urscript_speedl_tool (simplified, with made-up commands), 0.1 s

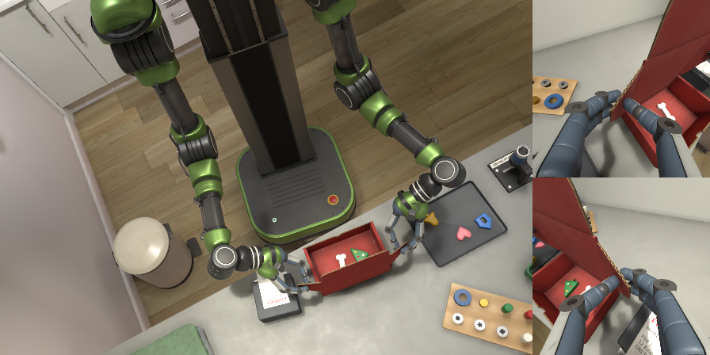R -148 1407 264, 69 57 -44, -54 0 -84, 4, tips 0 -11 146, 12 6 146, -12 13 147. L 118 1407 358, -25 58 -78, -95 0 30, 5, tips 0 11 146, 12 -8 147, -12 -15 147. Base. Camera 2394, -16 91 38, 98 17 0

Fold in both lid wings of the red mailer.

right: speedl(in_tool([-0.009, -0.047, -0.015, -0.37, 0.03, 0.26]), a=5)
right: rq_move(255)
right: set_thumb([0.000, 0.058, -0.030])
right: set_index([0.000, -0.047, -0.020])
right: set_middle([0.000, -0.047, -0.023])
left: speedl(in_tool([-0.009, 0.042, -0.015, 0.42, 0.01, -0.25]), a=5)
left: rq_move(255)
left: set_thumb([0.000, -0.064, -0.029])
left: set_index([0.000, 0.019, -0.019])
left: set_middle([0.000, 0.055, -0.017])
set_base([0.000, 0.000, 0.00])
